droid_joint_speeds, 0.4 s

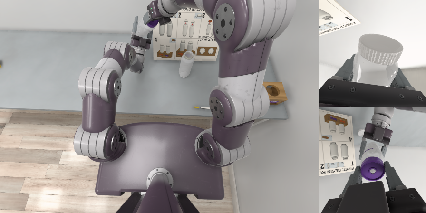R joints -20 28 -5 95 35 26 146, 573 54 349, 50 44 -74, -50 85 17, 55. L joints -6 60 37 61 -7 -106 -31, 656 104 272, 76 -19 63, -14 89 44, 70. Torso joints 778. Base. Head 2 68. Camera 1 2 769, 37 1 -93, 3 -100 0

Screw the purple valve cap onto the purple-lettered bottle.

[0.00, 0.00, 0.00, 0.00, 0.01, -0.01, -0.05, 0.17, 0.00, 0.00, 0.00, 0.00, 0.00, 0.00, 0.00, 0.35, 0.000, 0.000, 0.000, 0.000, 0.00, 0.00]
